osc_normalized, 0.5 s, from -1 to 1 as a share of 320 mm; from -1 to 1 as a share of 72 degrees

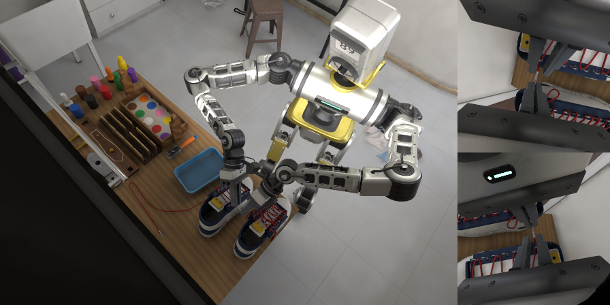R 512 -140 960, 61 42 -67, 78 -18 60, 13. L 526 -99 957, 54 -30 -78, -77 19 -61, 3. Base. Camera 823 -51 1859, -45 -19 -87, -48 88 5

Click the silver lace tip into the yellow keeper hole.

[0.004, 0.005, -0.003, 0.000, 0.000, 0.000, 0.76, -0.012, -0.002, 0.011, 0.000, 0.000, 0.000, 1.00, 0.000, 0.000, 0.000]
